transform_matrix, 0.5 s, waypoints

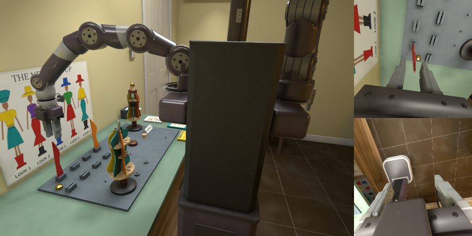R 303 -279 350, 0 0 -100, 0 -100 0, 94. L -66 696 232, 0 -1 -100, 1 -100 1, 32. Base. Camera -712 -6 621, 90 24 -35, 26 -96 2
right matrix: 1.000 0.000 -0.001 0.303 0.000 -1.000 0.000 -0.279 -0.001 0.000 -1.000 0.350; gripper: 0.094
left matrix: 1.000 0.006 0.000 -0.066 0.006 -1.000 -0.005 0.696 0.000 0.005 -1.000 0.232; gripper: 0.032
base: 0.000 0.000 0.000

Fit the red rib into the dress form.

right matrix: 1.000 0.000 -0.002 0.303 0.000 -1.000 0.000 -0.279 -0.002 0.000 -1.000 0.350
left matrix: 1.000 0.019 -0.001 -0.068 0.019 -1.000 -0.004 0.696 -0.001 0.004 -1.000 0.196
